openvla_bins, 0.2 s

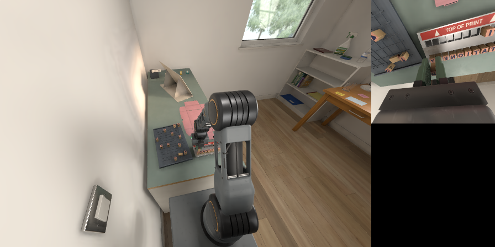R 82 143 784, -1 70 72, 99 -10 11, 14. Base. Head -11 46. Camera 746, 0 -70 -72

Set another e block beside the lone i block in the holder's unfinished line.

144 122 134 129 73 70 24 128 128 128 128 128
